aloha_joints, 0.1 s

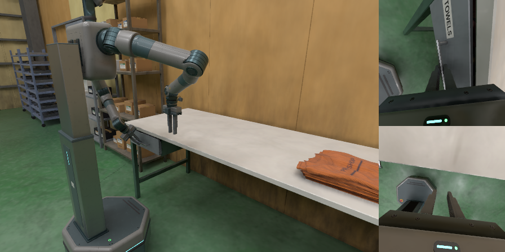R joints 64 62 -113 128 -131 65 78, 354 -323 903, 0 0 -100, 0 -100 0, 34. L joints 30 29 -113 93 -21 -71 28, 392 154 685, 64 0 -77, 77 0 64, 14. Torso joints 921. Base. Camera -511 -1357 1356, 67 68 -30, 71 -70 -1
[0.529, 0.498, -1.969, 1.615, -0.360, -1.235, 0.496, 0.11, 1.120, 1.089, -1.970, 2.237, -2.291, 1.128, 1.358, 0.27, 0.921, 0.000, 0.000, 0.000]

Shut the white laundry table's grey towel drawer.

[0.537, 0.490, -1.964, 1.598, -0.379, -1.225, 0.498, 0.00, 1.119, 1.089, -1.970, 2.235, -2.290, 1.127, 1.357, 0.27, 0.921, 0.000, 0.000, 0.000]
